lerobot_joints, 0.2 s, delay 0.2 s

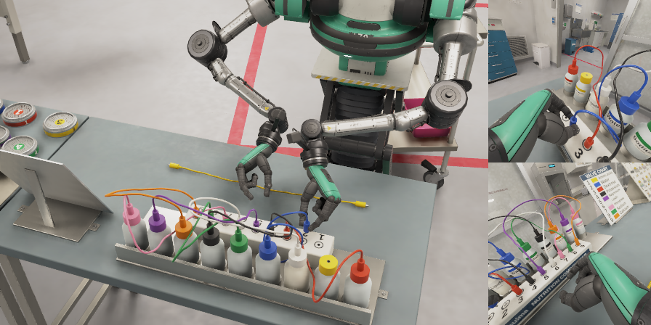R joints 35 54 -72 116 -20 -67 163, 511 -165 73, 72 46 -52, 54 -84 0, 15, tips 15 26 124, 15 67 125, 6 43 74, -10 40 66, -21 40 59. L joints 65 9 -83 77 9 -90 151, 606 -11 103, 62 -25 -74, -38 -92 -1, 3, tips 16 -34 124, 16 -58 125, 6 -45 64, -10 -43 57, -22 -42 51. Torso joints 335. Base. Camera 1526 182 1072, -72 -27 -64, -33 94 -3
{"right_j1.pos": 35.5, "right_j2.pos": 53.6, "right_j3.pos": -71.8, "right_j4.pos": 115.9, "right_j5.pos": -20.4, "right_j6.pos": -67.0, "right_j7.pos": 163.0, "right_grip.pos": 15, "right_thumb_x.pos": 15.3, "right_thumb_y.pos": 25.8, "right_thumb_z.pos": 124.2, "right_index_x.pos": 15.4, "right_index_y.pos": 67.4, "right_index_z.pos": 125.3, "right_middle_x.pos": 6.2, "right_middle_y.pos": 43.2, "right_middle_z.pos": 74.1, "right_ring_x.pos": -10.2, "right_ring_y.pos": 40.0, "right_ring_z.pos": 65.9, "right_little_x.pos": -21.1, "right_little_y.pos": 39.5, "right_little_z.pos": 58.9, "left_j1.pos": 64.7, "left_j2.pos": 8.8, "left_j3.pos": -83.1, "left_j4.pos": 76.7, "left_j5.pos": 8.9, "left_j6.pos": -90.1, "left_j7.pos": 151.4, "left_grip.pos": 3, "left_thumb_x.pos": 15.6, "left_thumb_y.pos": -33.7, "left_thumb_z.pos": 124.2, "left_index_x.pos": 15.9, "left_index_y.pos": -57.9, "left_index_z.pos": 125.4, "left_middle_x.pos": 6.5, "left_middle_y.pos": -45.0, "left_middle_z.pos": 63.8, "left_ring_x.pos": -10.2, "left_ring_y.pos": -42.8, "left_ring_z.pos": 56.5, "left_little_x.pos": -21.9, "left_little_y.pos": -41.9, "left_little_z.pos": 51.5, "t1.pos": 334.6, "forward.pos": 0.0, "left.pos": 0.0, "turn_left.pos": 0.0}

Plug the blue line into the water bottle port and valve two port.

{"right_j1.pos": 29.6, "right_j2.pos": 53.7, "right_j3.pos": -67.6, "right_j4.pos": 114.5, "right_j5.pos": -24.7, "right_j6.pos": -62.2, "right_j7.pos": 163.5, "right_grip.pos": 15, "right_thumb_x.pos": 14.8, "right_thumb_y.pos": 25.1, "right_thumb_z.pos": 124.2, "right_index_x.pos": 15.2, "right_index_y.pos": 67.0, "right_index_z.pos": 125.2, "right_middle_x.pos": 6.1, "right_middle_y.pos": 43.3, "right_middle_z.pos": 74.3, "right_ring_x.pos": -10.2, "right_ring_y.pos": 39.9, "right_ring_z.pos": 65.8, "right_little_x.pos": -21.5, "right_little_y.pos": 39.6, "right_little_z.pos": 58.4, "left_j1.pos": 64.6, "left_j2.pos": 5.4, "left_j3.pos": -83.1, "left_j4.pos": 70.5, "left_j5.pos": 8.5, "left_j6.pos": -88.6, "left_j7.pos": 152.4, "left_grip.pos": 0, "left_thumb_x.pos": 16.6, "left_thumb_y.pos": -40.9, "left_thumb_z.pos": 122.1, "left_index_x.pos": 16.9, "left_index_y.pos": -50.7, "left_index_z.pos": 123.1, "left_middle_x.pos": 6.5, "left_middle_y.pos": -45.0, "left_middle_z.pos": 62.8, "left_ring_x.pos": -10.2, "left_ring_y.pos": -43.5, "left_ring_z.pos": 55.8, "left_little_x.pos": -21.9, "left_little_y.pos": -41.9, "left_little_z.pos": 50.4, "t1.pos": 334.8, "forward.pos": 0.1, "left.pos": -0.1, "turn_left.pos": 0.0}
